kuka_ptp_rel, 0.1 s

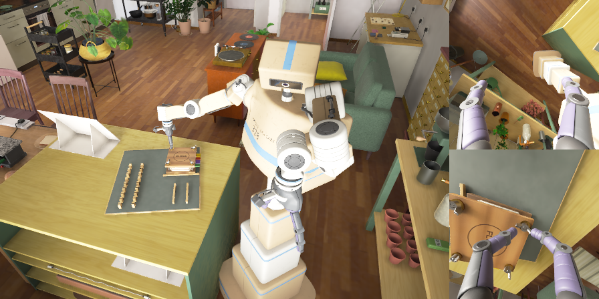R joints 47 33 52 26 58 -66 -11, 303 -663 111, 0 -1 -100, -20 -98 1, 23, tips 0 -20 147, 0 19 147. L joints 157 1 126 76 85 72 -57, 340 423 615, 0 0 -100, 0 -100 0, 126, tips 0 75 146, 0 -74 147. Torso joints 747. Base. Camera 677 783 1241, -35 -69 -63, -89 46 -1

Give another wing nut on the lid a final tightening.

R: PTP_REL {A1 -2.72, A2 -1.82, A3 -2.81, A4 4.98, A5 3.49, A6 -4.02, A7 -11.58}
R: GRIP(21.3)
